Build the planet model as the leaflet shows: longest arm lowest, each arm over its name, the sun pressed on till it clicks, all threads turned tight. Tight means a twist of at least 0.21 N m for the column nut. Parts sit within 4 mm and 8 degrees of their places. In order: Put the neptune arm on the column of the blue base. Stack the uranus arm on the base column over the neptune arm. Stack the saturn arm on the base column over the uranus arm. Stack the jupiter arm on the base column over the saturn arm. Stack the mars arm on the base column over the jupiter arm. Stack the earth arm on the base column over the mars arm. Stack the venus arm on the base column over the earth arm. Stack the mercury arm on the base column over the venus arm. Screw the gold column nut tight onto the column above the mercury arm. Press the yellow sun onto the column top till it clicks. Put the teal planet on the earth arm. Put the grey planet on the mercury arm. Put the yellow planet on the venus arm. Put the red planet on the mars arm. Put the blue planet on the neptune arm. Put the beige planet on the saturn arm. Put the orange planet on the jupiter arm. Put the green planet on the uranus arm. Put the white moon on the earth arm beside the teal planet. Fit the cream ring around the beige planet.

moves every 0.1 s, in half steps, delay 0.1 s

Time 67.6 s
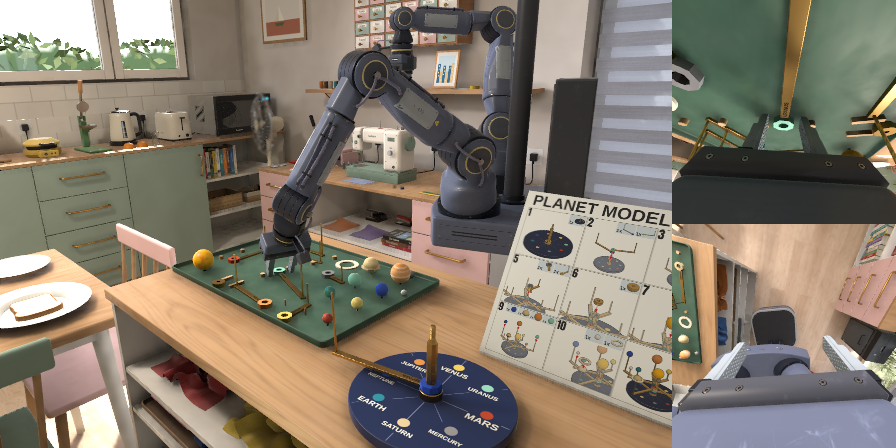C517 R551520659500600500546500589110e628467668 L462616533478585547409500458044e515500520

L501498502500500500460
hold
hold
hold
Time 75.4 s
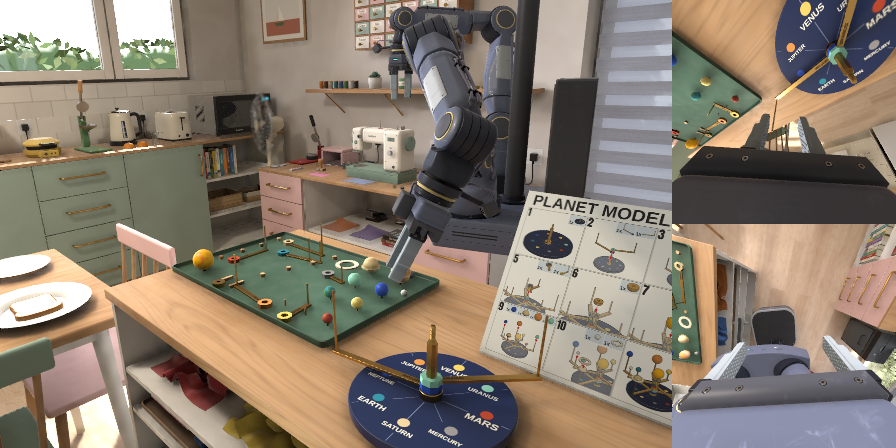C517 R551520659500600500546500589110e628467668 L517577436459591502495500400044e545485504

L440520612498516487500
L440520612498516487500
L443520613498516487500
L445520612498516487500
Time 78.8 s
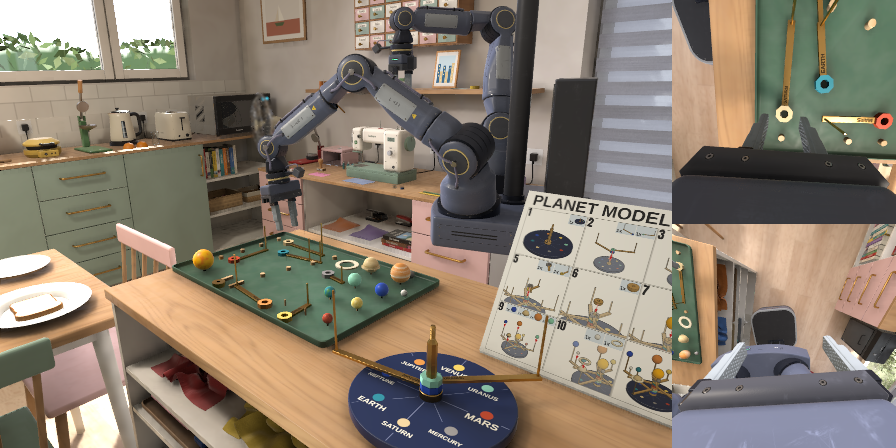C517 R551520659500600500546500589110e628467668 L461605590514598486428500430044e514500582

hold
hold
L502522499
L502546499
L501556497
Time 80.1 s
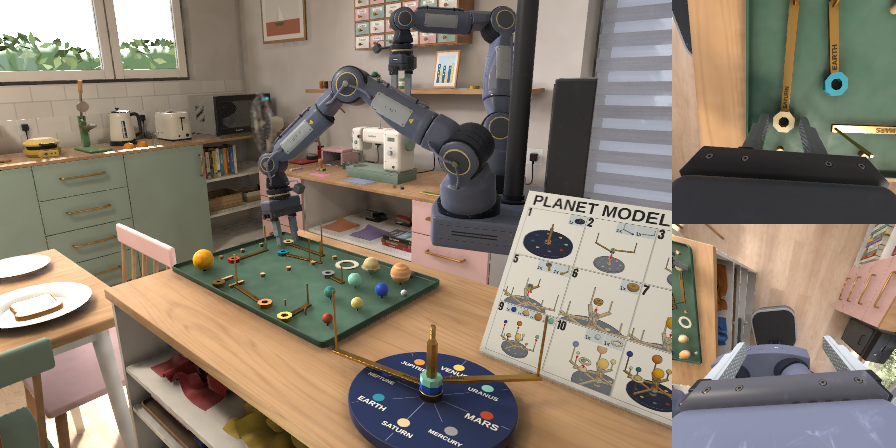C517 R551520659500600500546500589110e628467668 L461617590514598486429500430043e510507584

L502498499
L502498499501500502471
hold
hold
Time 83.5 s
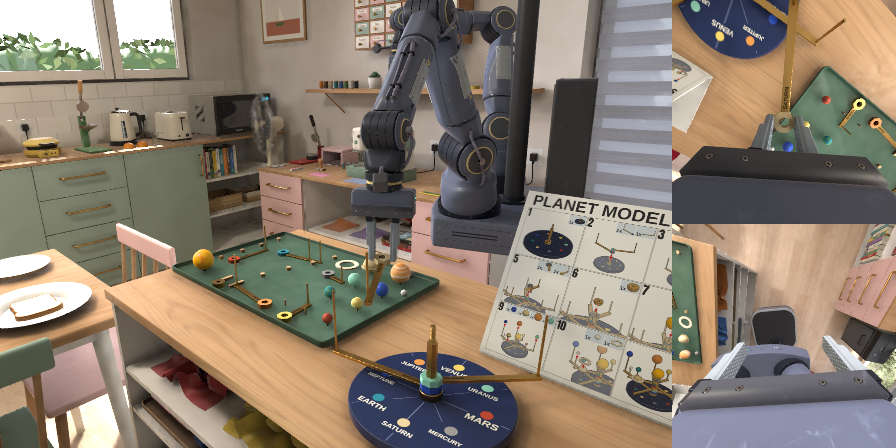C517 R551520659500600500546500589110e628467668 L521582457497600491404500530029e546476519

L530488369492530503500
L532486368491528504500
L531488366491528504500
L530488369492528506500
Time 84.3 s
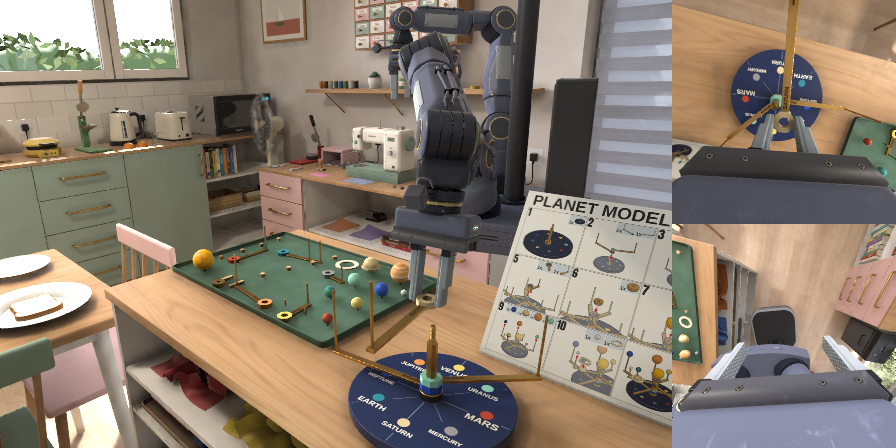C517 R551520659500600500546500589110e628467668 L532579408488598485422500562029e544498491

hold
hold
L501498502
hold
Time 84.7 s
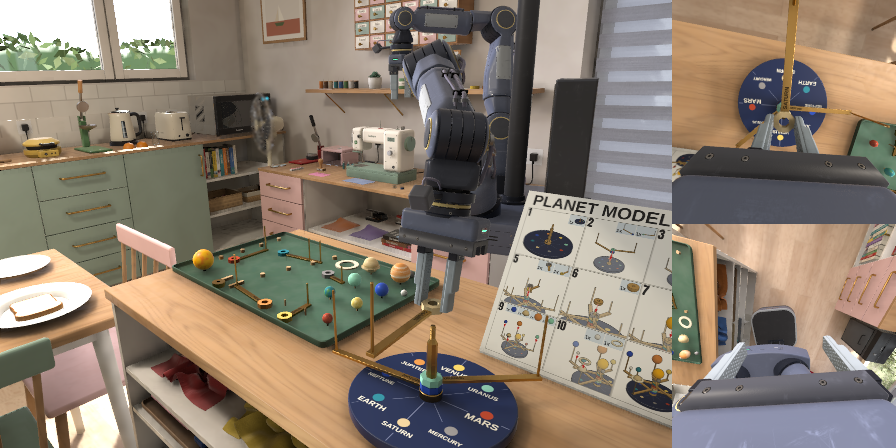C517 R551520659500600500546500589110e628467668 L532578406487598485423500563029e544500490

L503502501
L504516502
L503534505498500501500
L502544503
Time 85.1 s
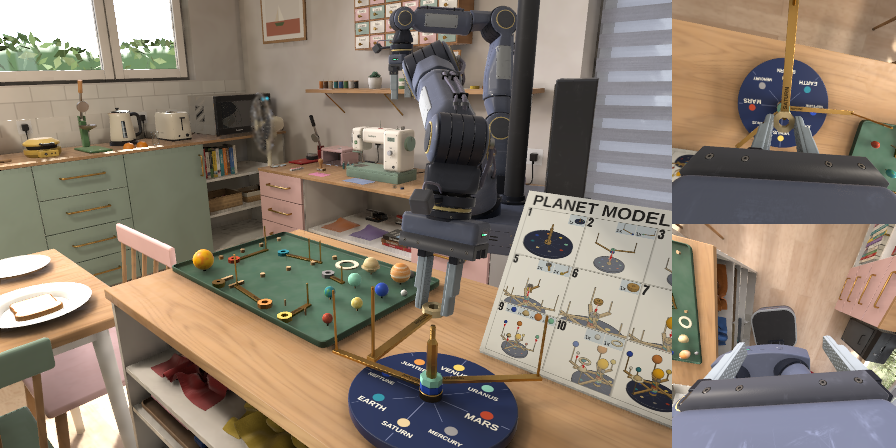C517 R551520659500600500546500589110e628467668 L532582406487598485423500563029e544500489

L501540502
L503540501
L501536502
L501540502
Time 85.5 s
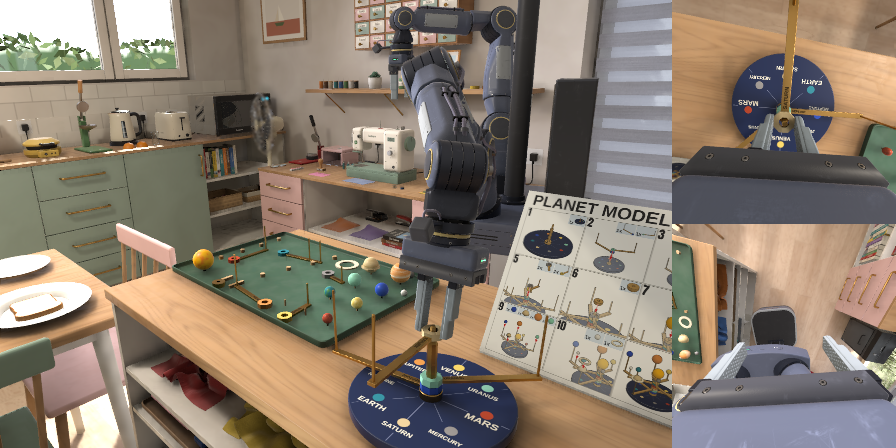C517 R551520659500600500546500589110e628467668 L532590406487598484423500563029e543503488

L501546502
L502556499
L503558501
L503548501
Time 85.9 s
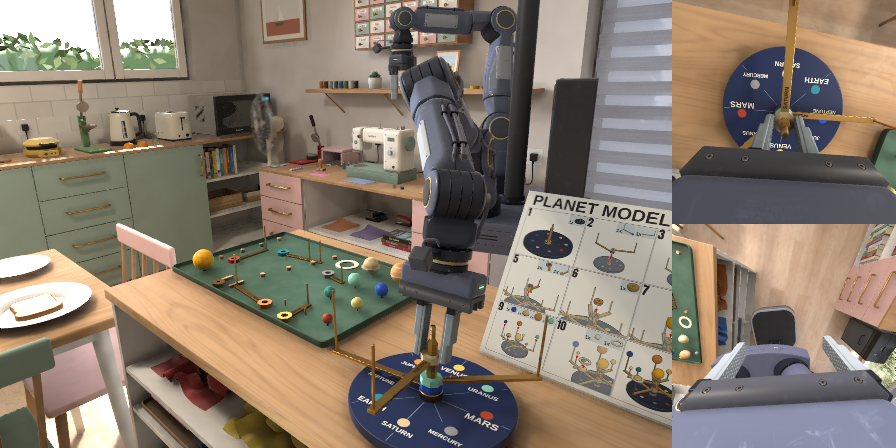C517 R551520659500600500546500589110e628467668 L532601406487598485423500564029e542508485

L503532501
L503512501
hold
hold
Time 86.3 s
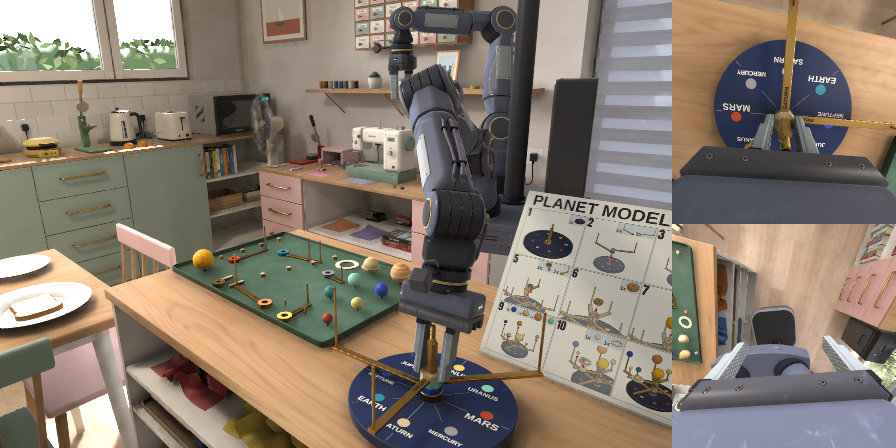C517 R551520659500600500546500589110e628467668 L532605406487598484423500563029e542510484

hold
L503502501500500500510
hold
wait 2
L500496500
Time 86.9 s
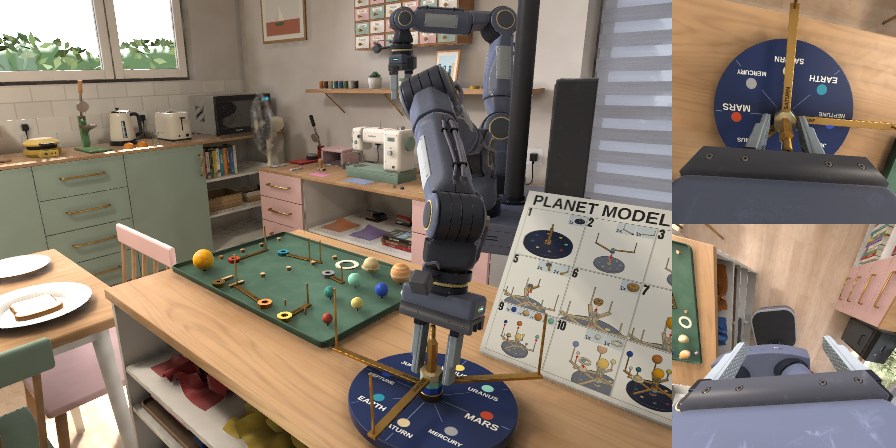C517 R551520659500600500546500589110e628467668 L532606406487598484423500563039e542511484

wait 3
L501498502
hold
L501498504
hold
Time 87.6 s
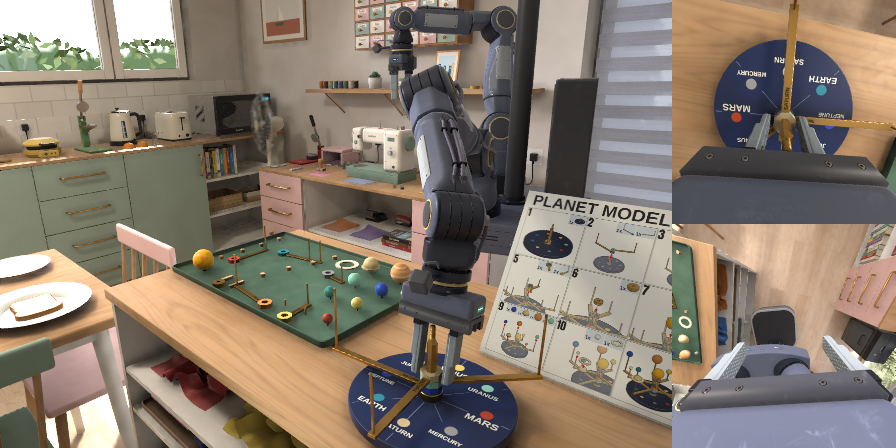C517 R551520659500600500546500589110e628467668 L532606406487598484423500563039e542511484

hold
L502498503
hold
hold
L501466502
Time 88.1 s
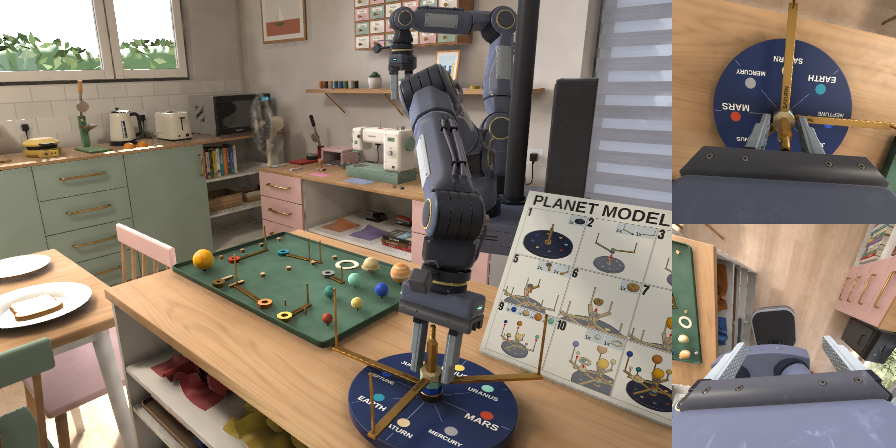C517 R551520659500600500546500589110e628467668 L532606406487598484423500563039e542510484

L501430502
L501392502
L501380504
L494386516502498499500
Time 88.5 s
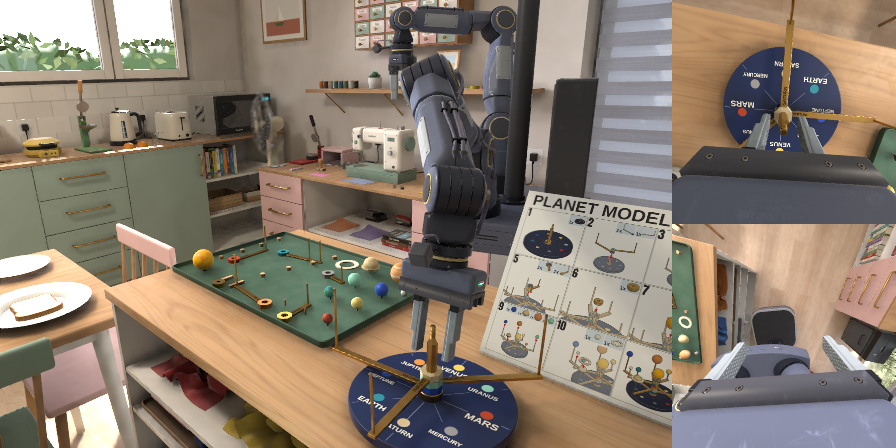C517 R551520659500600500546500589110e628467668 L532591407487598484423500563039e544501489

L488410532502496499500
L474448558503490498500
L463484582503486498500
L451512603505484497500
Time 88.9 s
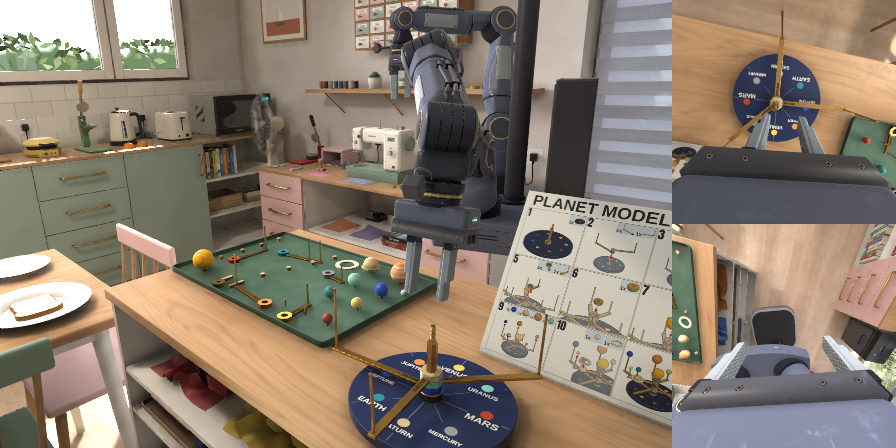C517 R551520659500600500546500589110e628467668 L528575415489598485420500560039e543491499

L447528612507484496500
L442536615507482496500
L441538614505482497500
L434538614506480498500
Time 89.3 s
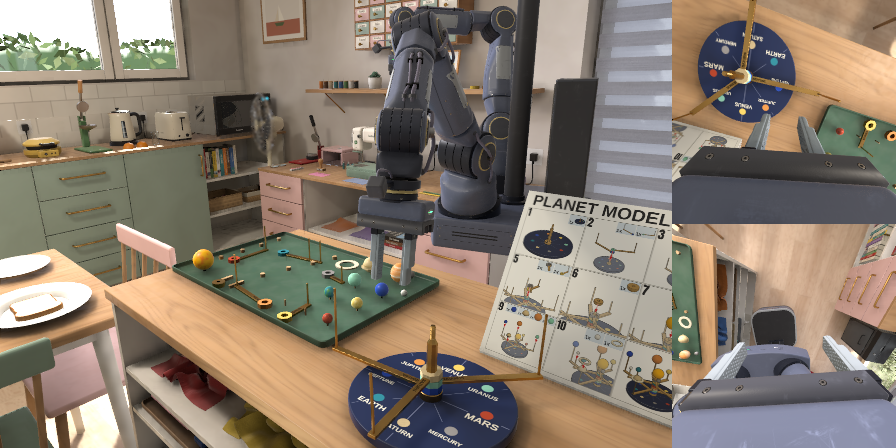C517 R551520659500600500546500589110e628467668 L517581437493599487413500549039e539483511

L430536607508480497500
L422536600508482497500
L418538593508482497500
L412538588506480498500
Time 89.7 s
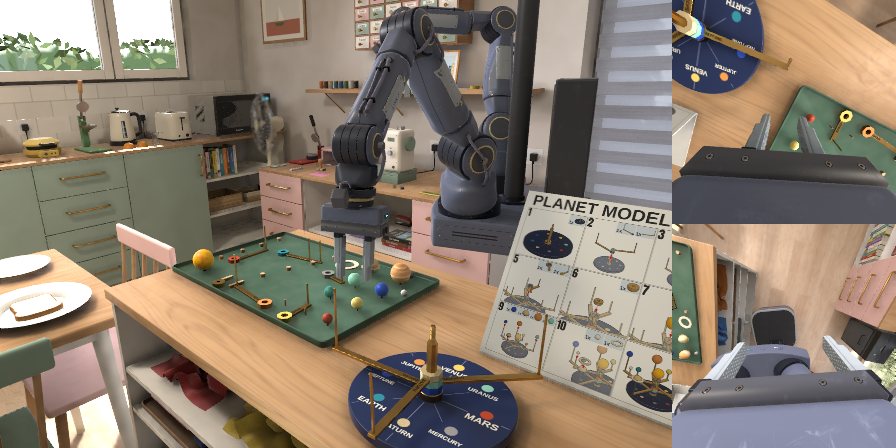C517 R551520659500600500546500589110e628467668 L501589458496600491407500538039e533483518

L406538587506480498500
L402534577506482498500
L395536577507482500500
L395536573507482500500
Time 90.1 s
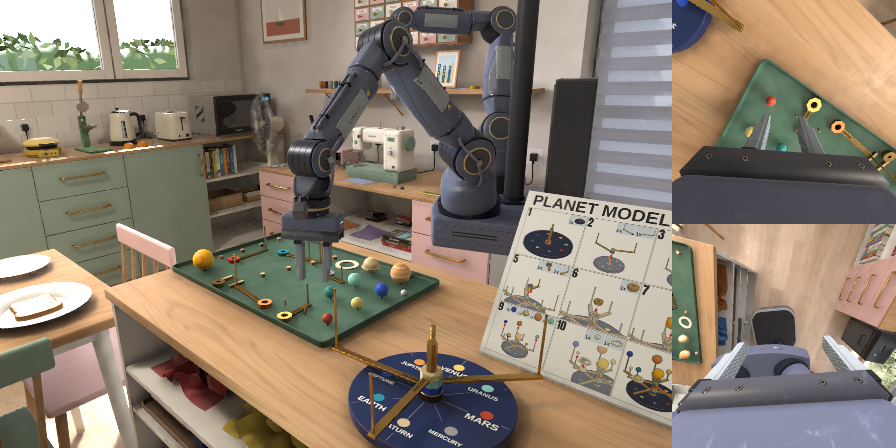C517 R550520659500600500546500589110e628467668 L481597475499600495403500525039e521491525

L398534571507482500500
L411528562504484499500
L436520545503488501500
L466510525503494501500
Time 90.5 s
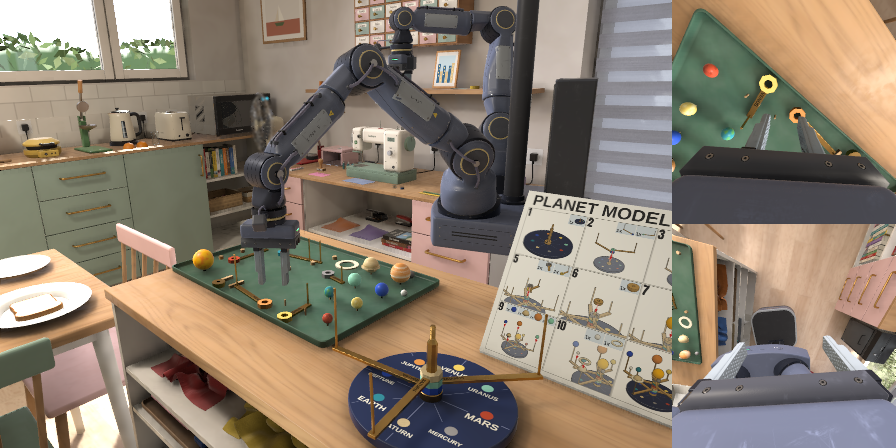C517 R550520659500600500546500589110e628467668 L461604488501600499401501513039e510501530

hold
hold
hold
hold
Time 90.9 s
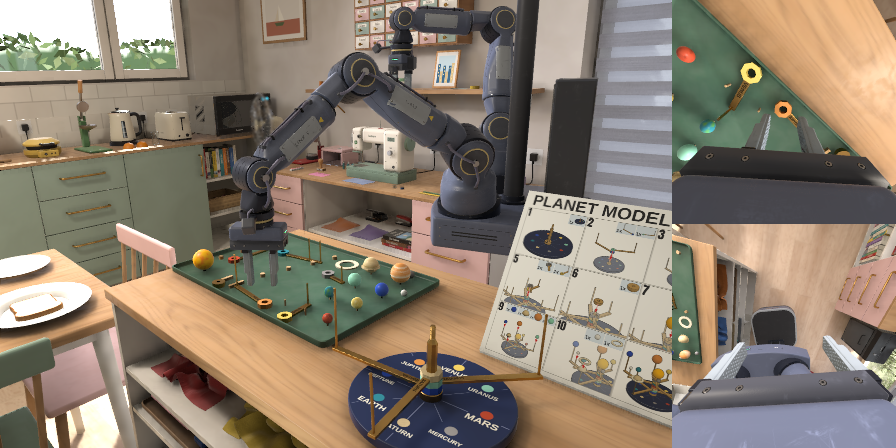C517 R551520659500600500546500589110e628467668 L458605490500600500401500511039e509502530

hold
L504498499
hold
L504496499
hold
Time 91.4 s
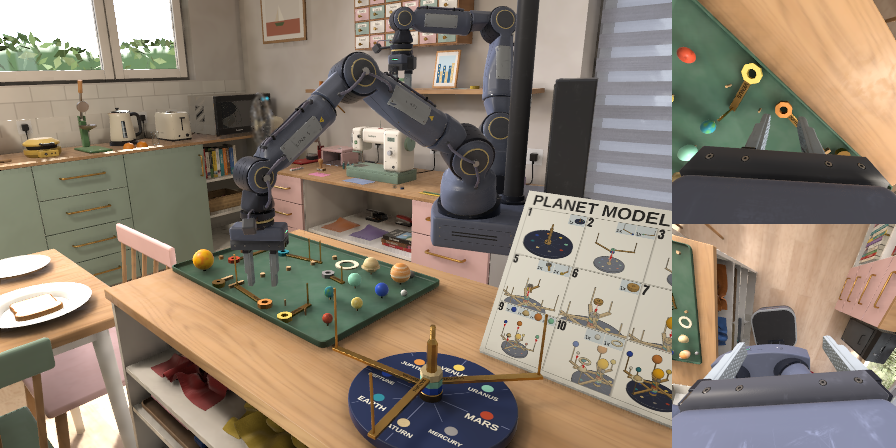C517 R551520659500600500546500589110e628467668 L459605490500600500401500511039e510502530

hold
hold
L503522501
L503544501
L503556501
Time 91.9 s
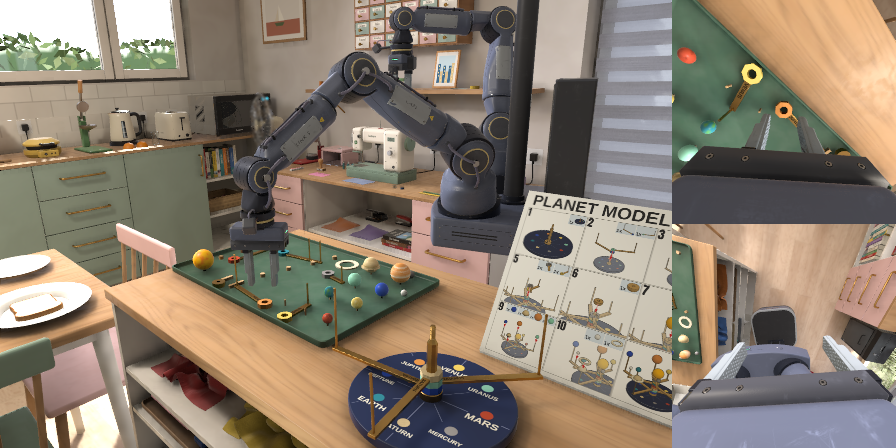C517 R551520659500600500546500589110e628467668 L459608490500600500401500511039e508504529

L501548502
L504530502
hold
hold
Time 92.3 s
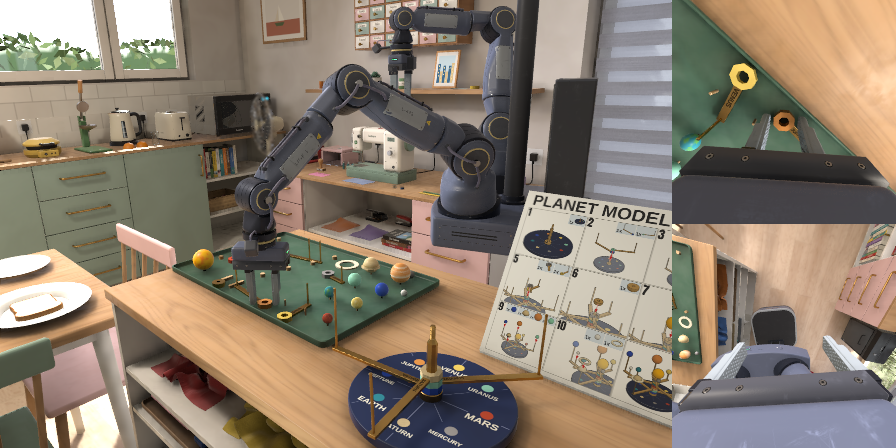C517 R550520659500600500546500589110e628467668 L459616490501600500401500511039e506508528

L503496501498500501461
hold
hold
hold
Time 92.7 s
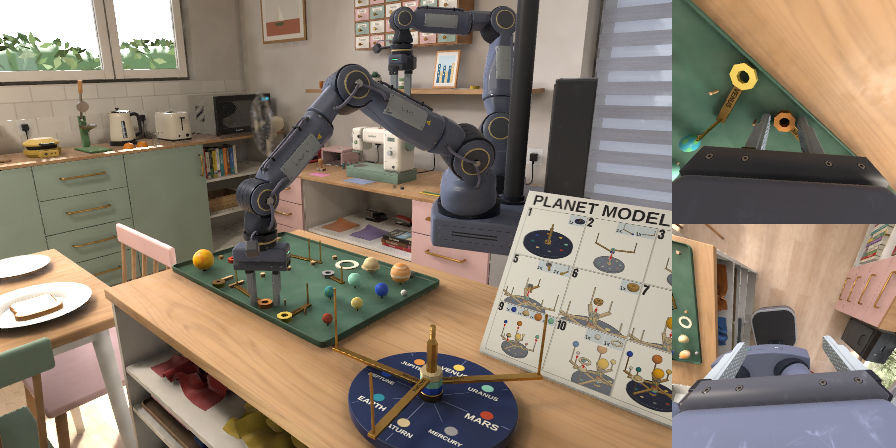C517 R551520659500600500546500589110e628467668 L459616490500600499401500511037e506508529

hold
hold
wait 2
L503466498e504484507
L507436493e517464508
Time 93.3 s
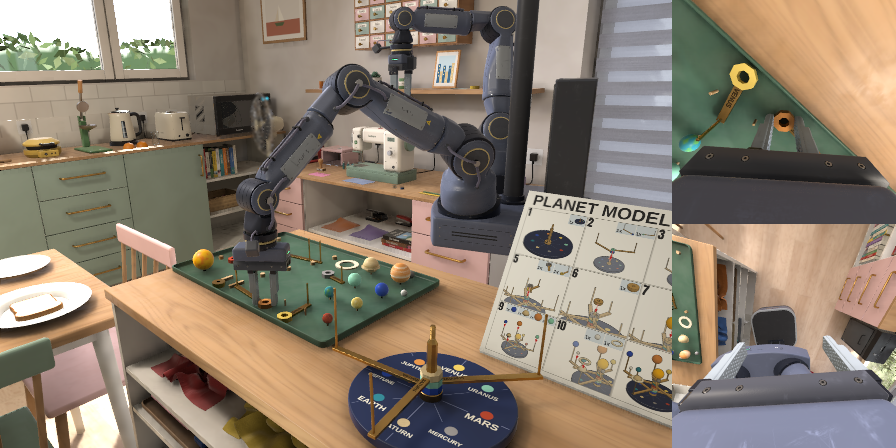C517 R550520659500600500546500589110e628467668 L459616490500600499401500511029e507507529

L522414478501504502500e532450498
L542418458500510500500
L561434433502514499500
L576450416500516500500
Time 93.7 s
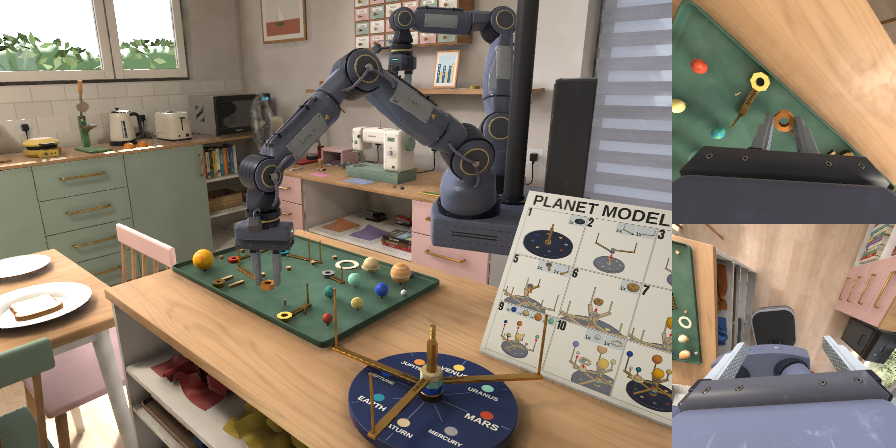C517 R551520659500600500546500589110e628467668 L464600484500600499401500516029e514497527

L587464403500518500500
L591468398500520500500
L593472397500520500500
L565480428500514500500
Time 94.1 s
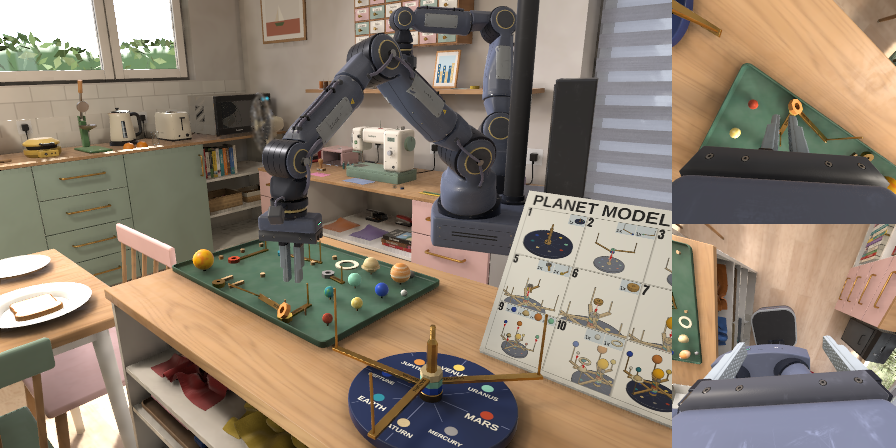C517 R551520659500600500546500589110e628467668 L481593464500600500404500528000e523493516

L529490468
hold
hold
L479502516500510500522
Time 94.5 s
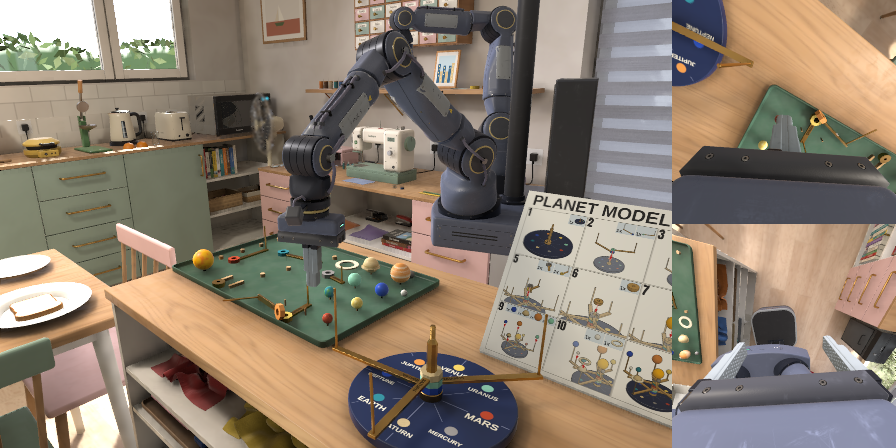C517 R550520659500600500546500589110e628467668 L487591457500600500406500533000e524493514

L453508534502522499500
L424516556502536499500
L407520567502542499500
L401522571503544498500
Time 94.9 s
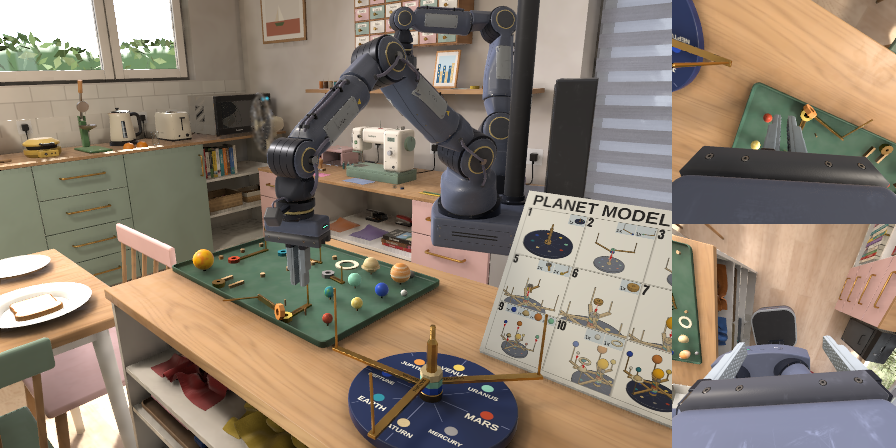C517 R550520659500600500546500589110e628467668 L476594465501600501413500549022e519497517

L401522571503546498500
L399522572502546499500
L401520571502546499500
L407520567502542499500
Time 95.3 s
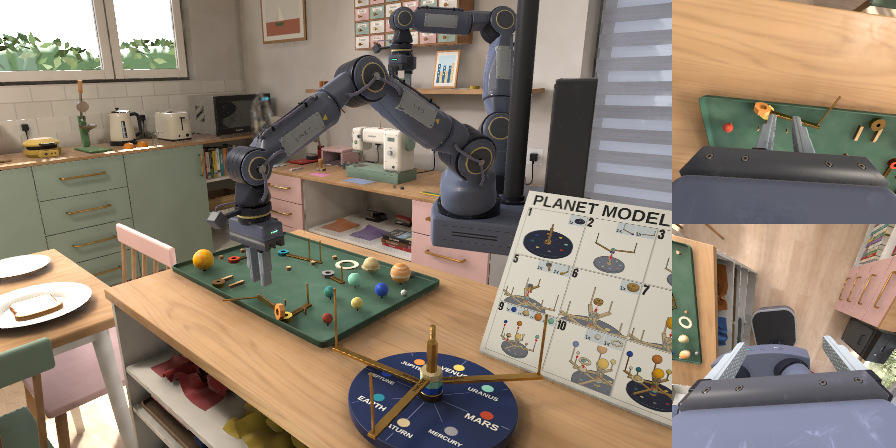C517 R550520659500600500546500589110e628467668 L455599479503600502433500574022e509509520

L422520557502536499500
L447524540502526499500
L471528522500514500500
L490520507
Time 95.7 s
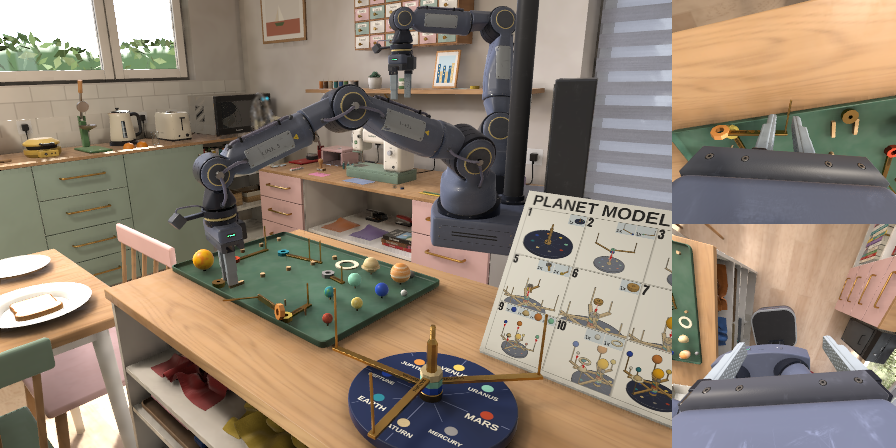C517 R550520659500600500546500589110e628467668 L440604489506600503452500588022e503521523

hold
L503498501
hold
L501500502
L501514502
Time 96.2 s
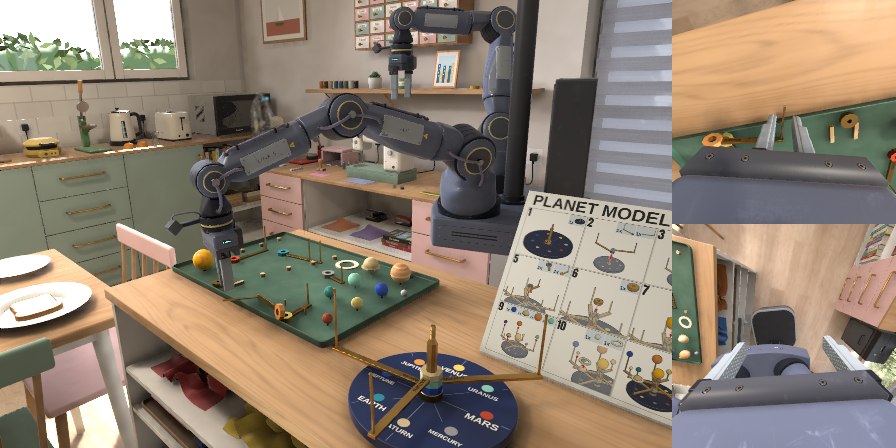C517 R551520659500600500546500589110e628467668 L439606490505600502452500588022e502522523

L503530501
L504534499
L503528501
L503524501
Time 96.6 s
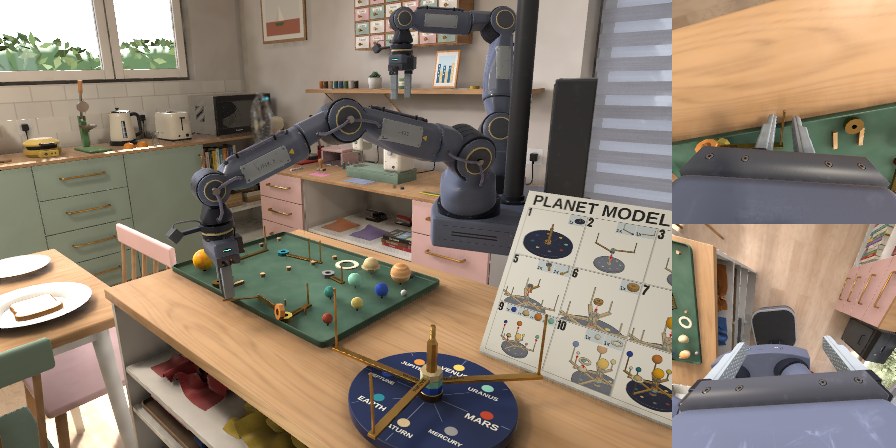C517 R550520659500600500546500589110e628467668 L439612490505600502452500588022e501526522

L503520501500502500478
L503510501
hold
hold
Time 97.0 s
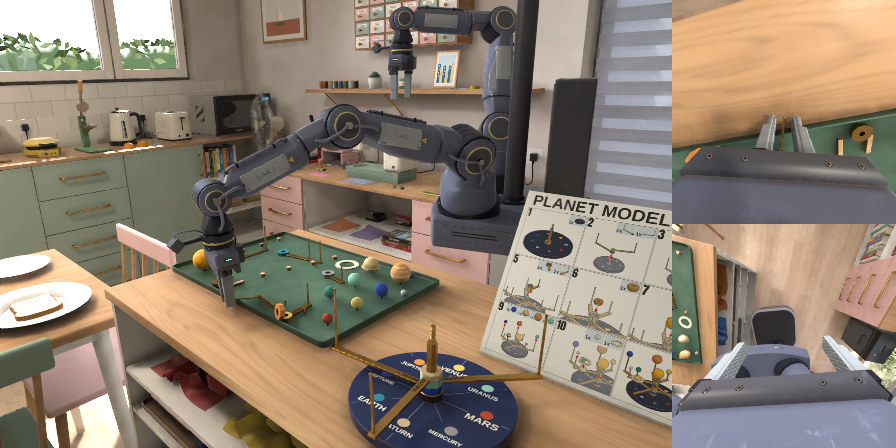C517 R550520659500600500546500589110e628467668 L439616490505600503453500588022e501528522

hold
hold
hold
hold
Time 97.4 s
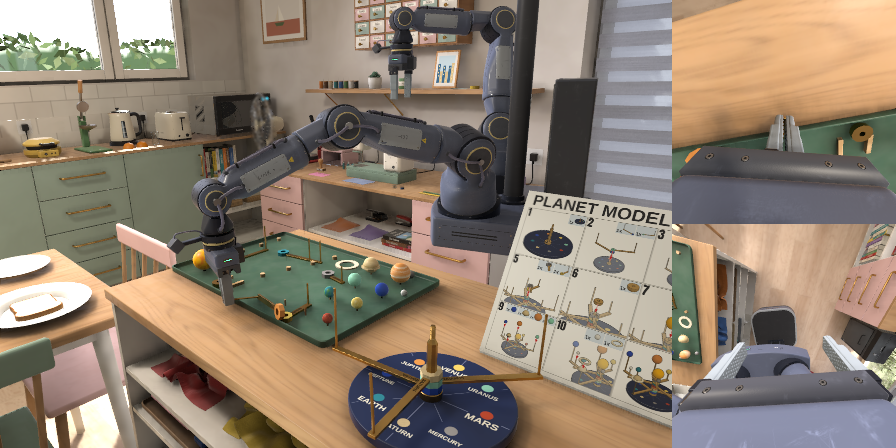C517 R550520659500600500546500589110e628467668 L439616490505600502453500588003e501528522

hold
L503484501
L503470501
L503460501
L503466501
L502478499
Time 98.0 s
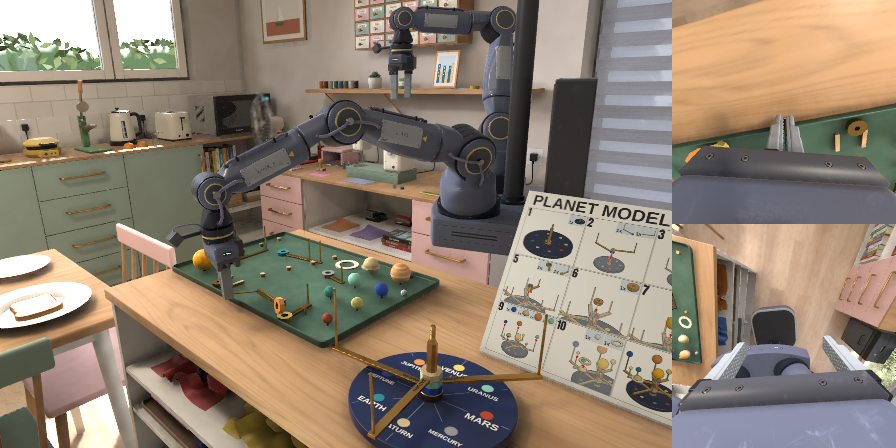C517 R551520659500600500546500589110e628467668 L439610490505600503453500588003e502524522

L503490501
hold
hold
hold
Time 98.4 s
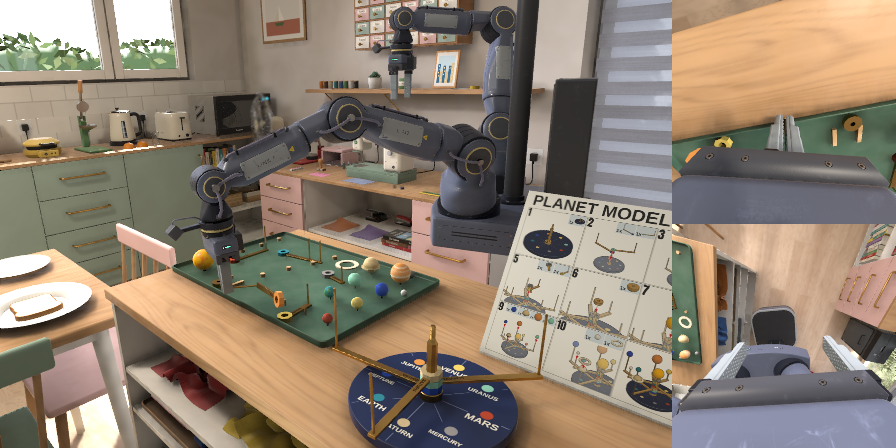C517 R550520659500600500546500589110e628467668 L439609490505600503453500588003e502523522

hold
L506492516497516507500
L511486531496534515500
L514478546493548522500
L516476552494554523500
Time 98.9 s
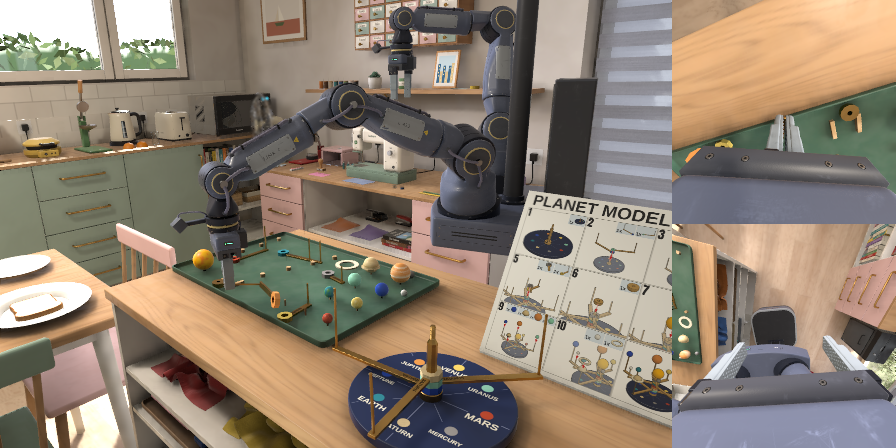C517 R551520659500600500546500589110e628467668 L441607495497600499472500596003e506512526

L515476555498556526500
L515476555501556526500
L516476557501558526500
L517476558502558525500
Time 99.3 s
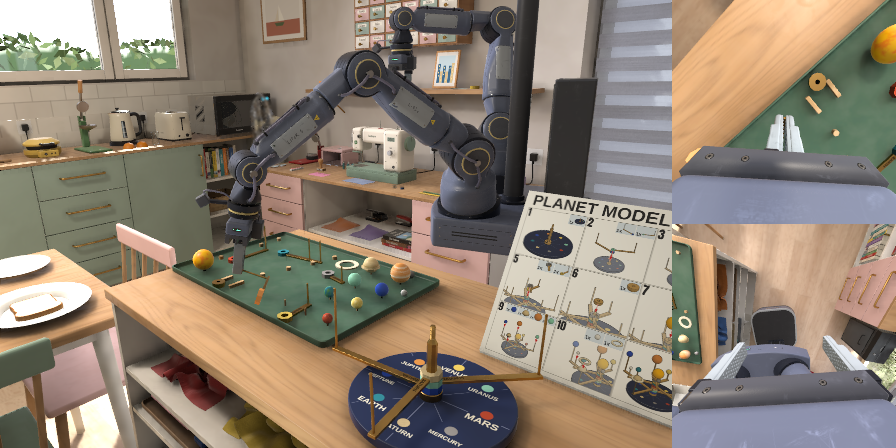C517 R551520659500600500546500589110e628467668 L443602506479598503512499599003e515497525

L519476562508556526500
L519476564511554527500
L520476566514554529500
L521478570519552528500
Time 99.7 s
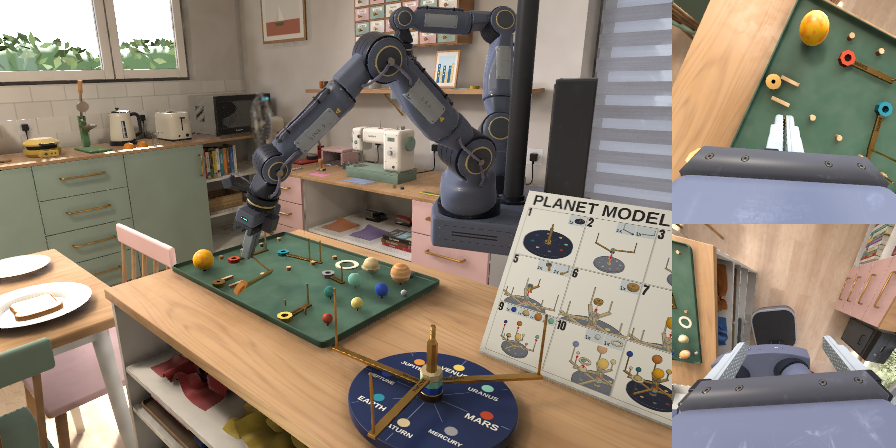C517 R551520659500600500546500589110e628467668 L447598519465591521549499587003e525491516

L523480574524548529500
L526480579528548532500
L527480580533544531500
L529480584537542530500e522548432
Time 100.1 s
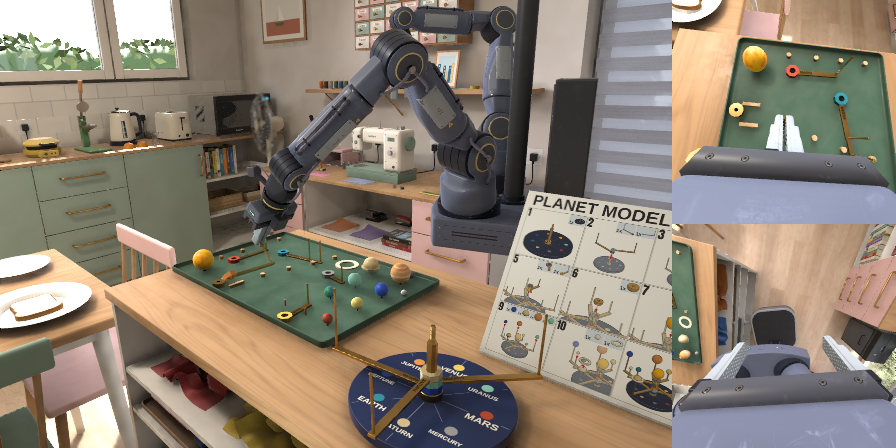C517 R551520659500600500546500589110e628467668 L451594535458576549575498566003e533495502

L529480584542540527500e513560436
L532480587544540526500
L532482580543536522500
L532486573541532518500
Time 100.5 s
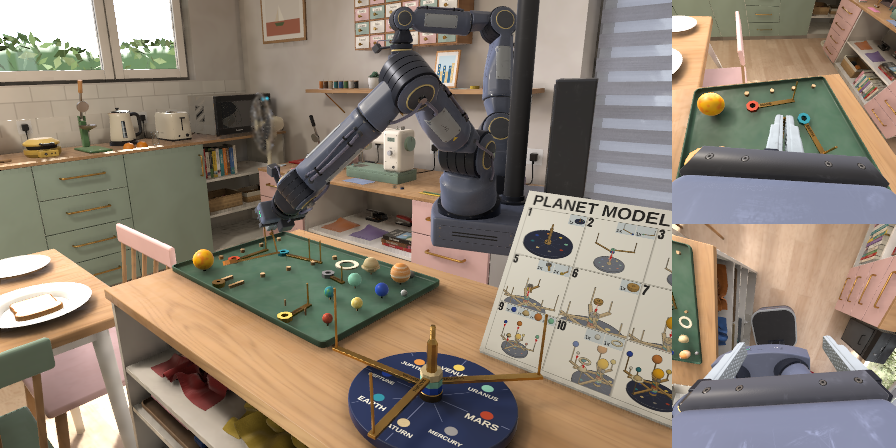C517 R550520659500600500546500589110e628467668 L457590552464550579590497543003e534508490

L523506549528522513500
L513526527514512507500
L507536510507504503500
L505538504503502501500
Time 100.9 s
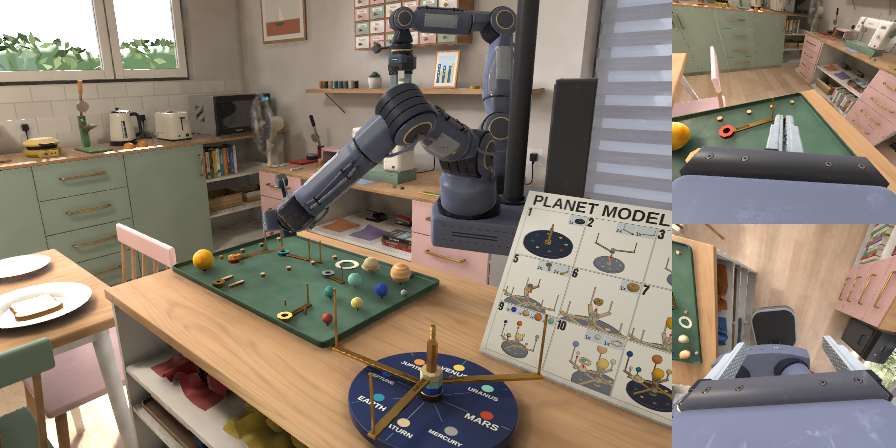C517 R550520659500600500546500589110e628467668 L460594559471536588595498532003e532521486

L504532499
L503522501
L503510501
hold
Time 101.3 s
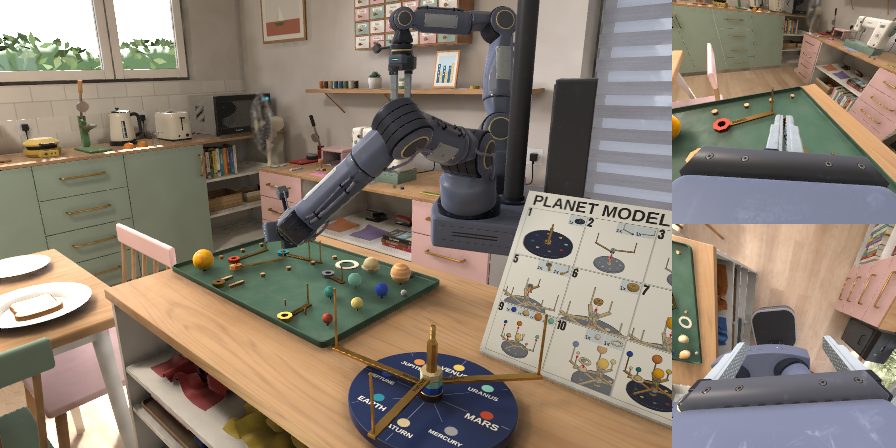C517 R550520659500600500546500589110e628467668 L460599559471536589595498532003e530525485

L503500501
hold
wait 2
L501498502500500500519
hold
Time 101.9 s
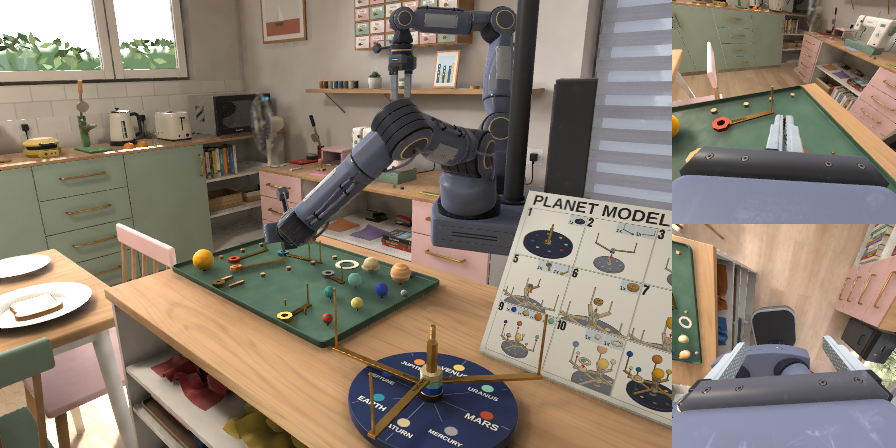C517 R551520659500600500546500589110e628467668 L460600559471536589595497532003e530525485

hold
L503498501
hold
hold
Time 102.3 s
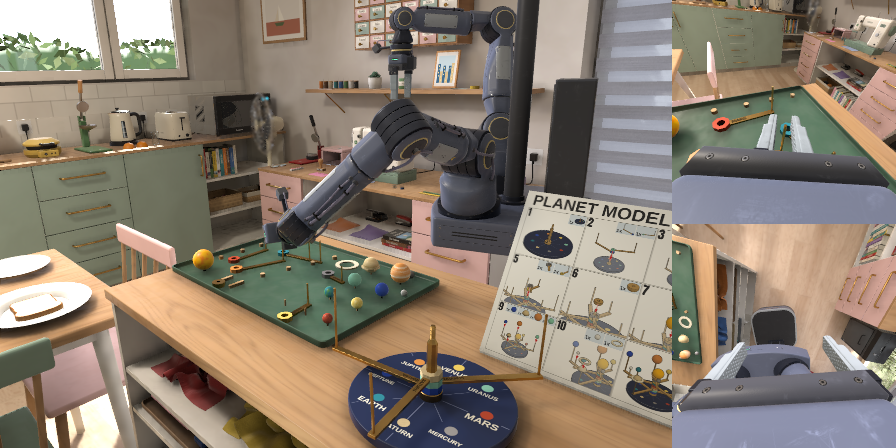C517 R550520659500600500546500589110e628467668 L460600559471536589595497532022e530525485

hold
hold
L503466501
L503432501
L503400501497498499500
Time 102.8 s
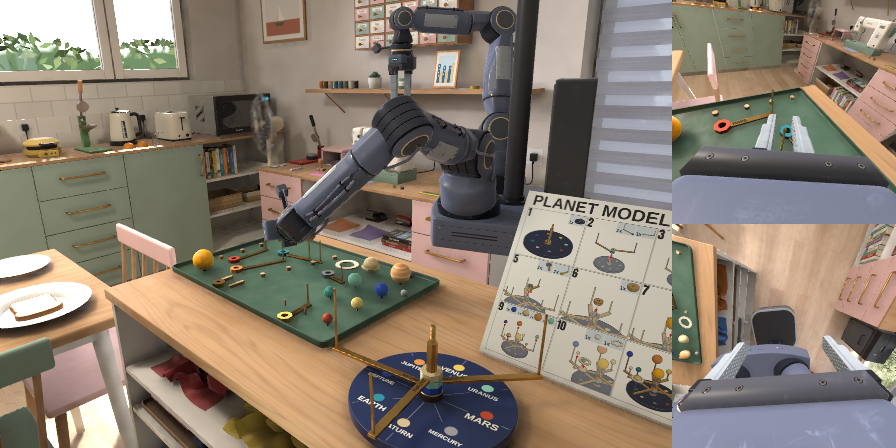C517 R550520659500600500546500589110e628467668 L460594559471536589595497532022e532521486

L502390499493496497500
L495410496484488494500
L487442492474480491522
L479482487462470482500
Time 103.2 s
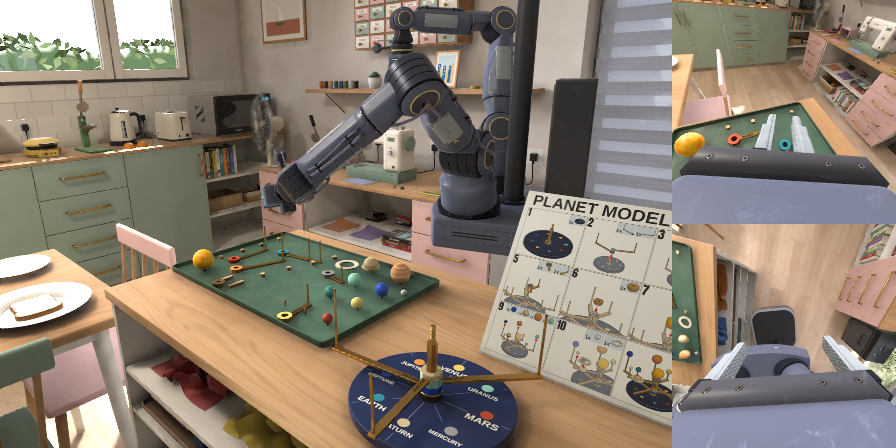C517 R551520659500600500546500589110e628467668 L458576558466547582592497540022e538500493

L476512482452462475500
L478526481449460471500
L481528479454462471500
L483528478459460467500
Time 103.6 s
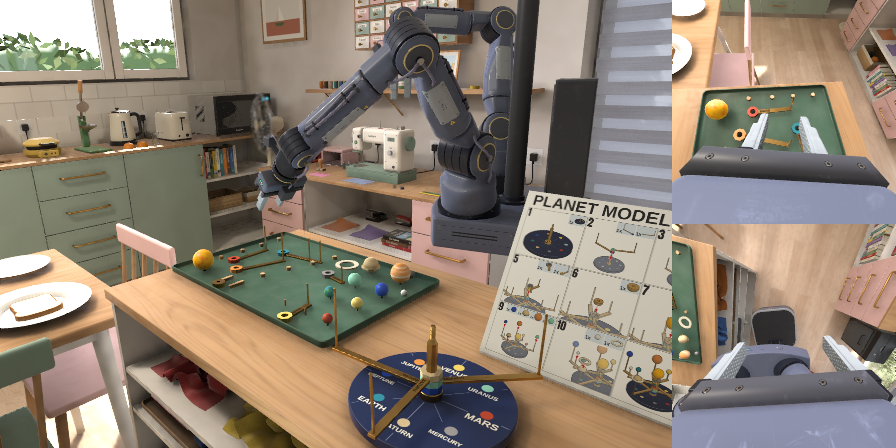C517 R550520659500600500546500589110e628467668 L453581554461576551578498563044e536486511

L483528478462458465500
L481530479466454463500
L480534477470448462500
L477536477476442463500
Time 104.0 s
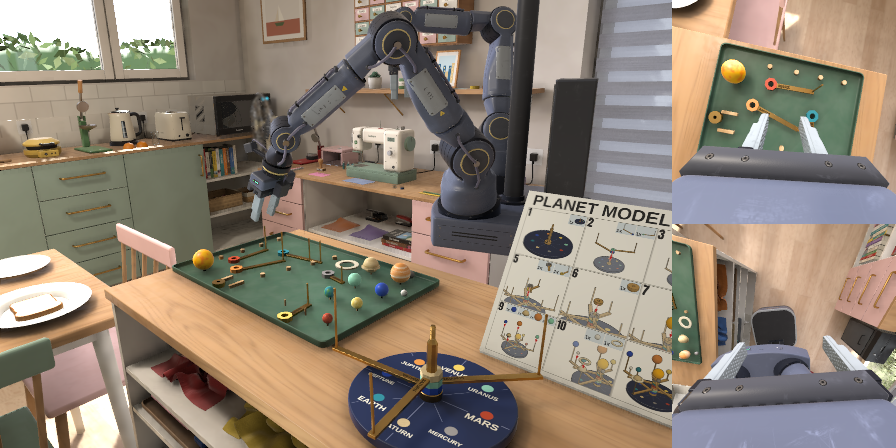C517 R551520659500600500546500589110e628467668 L449587550471594520554499584044e527483530

L474538479483438468500
L472538480491436475500
L471538481496434483500
L468540481499430491500
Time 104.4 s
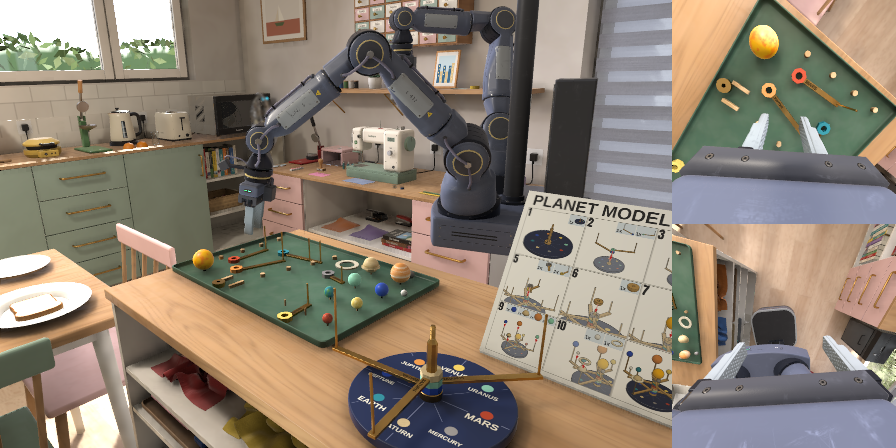C517 R551520659500600500546500589110e628467668 L443595545485599502511500599044e515491543

L462542482500426500500
L461542481499426506500
L466534485497438509500
L477524487497454509500
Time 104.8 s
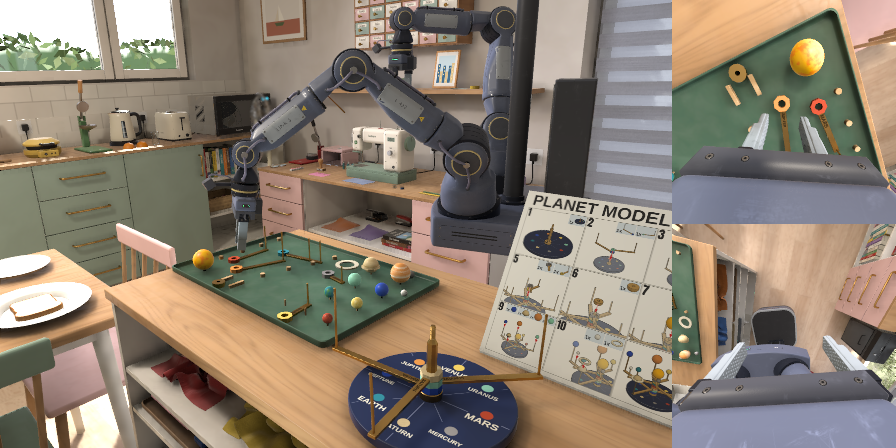C517 R550520659500600500546500589110e628467668 L434604541484598493459500591044e508500551

L488512493497476507500
L499504498499492503500
hold
hold
